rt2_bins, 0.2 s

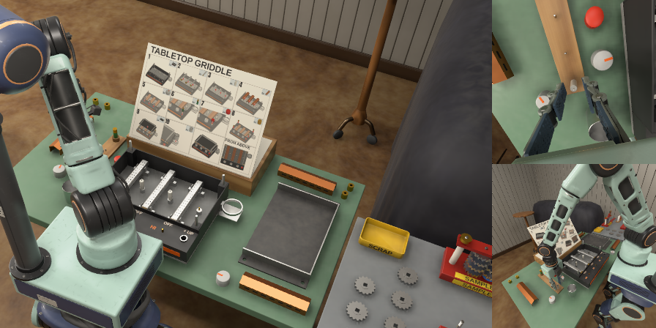R 353 303 52, 0 0 -100, -4 -100 0, 34. Base. Camera -599 -496 1241, 69 20 -70, 35 -93 8

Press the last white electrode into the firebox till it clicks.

0 128 128 118 128 128 128 241 128 128 128
